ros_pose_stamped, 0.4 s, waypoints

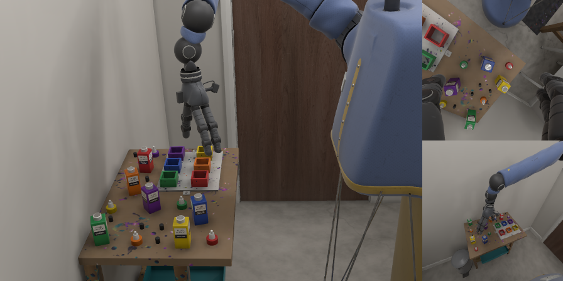R 583 42 280, -5 14 -99, -53 84 15, 152, tips 0 -92 177, 15 90 178, -15 90 178. Base. Camera 412 1325 946, 9 -88 -46, -100 -7 -6
pose: {position: {x: 0.5832, y: 0.0421, z: 0.2795}, orientation: {x: 0.276, y: -0.958, z: -0.075, w: 0.006}}
gripper: {position: 0.1523}
thumb: {thumb_x: 0.0000, thumb_y: -0.0919, thumb_z: 0.1767}
index: {index_x: 0.0152, index_y: 0.0902, index_z: 0.1782}
middle: {middle_x: -0.0152, middle_y: 0.0902, middle_z: 0.1782}
base: {forward: 0.0000, left: 0.0000, turn_left: 0.000}

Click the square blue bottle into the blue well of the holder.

pose: {position: {x: 0.5829, y: -0.0290, z: 0.2444}, orientation: {x: 0.153, y: -0.988, z: -0.001, w: 0.000}}
thumb: {thumb_x: 0.0000, thumb_y: -0.0917, thumb_z: 0.1767}
index: {index_x: 0.0152, index_y: 0.0901, index_z: 0.1782}
middle: {middle_x: -0.0152, middle_y: 0.0901, middle_z: 0.1782}
